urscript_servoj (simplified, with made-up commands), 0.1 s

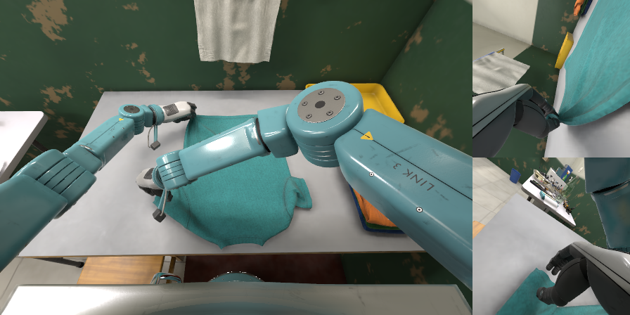R joints 84 -17 -121 73 52 -33 56, 373 216 44, 0 0 -100, 44 90 0, 37, tips 15 21 124, 21 73 125, 4 73 125. L joints 55 18 -48 33 -58 34 64, 685 172 41, 56 -15 -81, -35 85 -40, 0, tips 15 -43 122, 20 -56 126, 4 -53 123. Torso joints 331. Base. Head 0 56. Camera 131 0 594, 56 0 -83, 0 -100 0
right: servoj([1.4693, -0.3044, -2.1126, 1.2708, 0.9039, -0.5717, 0.9698])
right: rq_move(156)
right: set_thumb([0.015, 0.021, 0.124])
right: set_index([0.021, 0.073, 0.125])
right: set_middle([0.004, 0.073, 0.125])
left: servoj([0.9615, 0.3117, -0.8292, 0.5837, -1.0130, 0.5887, 1.1138])
left: rq_move(255)
left: set_thumb([0.015, -0.043, 0.122])
left: set_index([0.020, -0.056, 0.126])
left: set_middle([0.004, -0.053, 0.123])
set_torso([0.331])
set_base([0.000, 0.000, 0.0000])
set_head([0.0005, 0.9798])

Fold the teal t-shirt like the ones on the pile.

right: servoj([1.3987, -0.3053, -2.0752, 1.2195, 0.8791, -0.5878, 0.9085])
right: set_thumb([0.015, 0.020, 0.124])
left: servoj([0.9624, 0.3054, -0.8238, 0.5695, -1.0099, 0.5932, 1.1018])
left: set_thumb([0.018, -0.064, 0.113])
left: set_index([0.020, -0.036, 0.118])
left: set_middle([0.004, -0.048, 0.121])
set_torso([0.332])
set_base([0.000, 0.000, -0.0001])
set_head([0.0007, 0.9784])
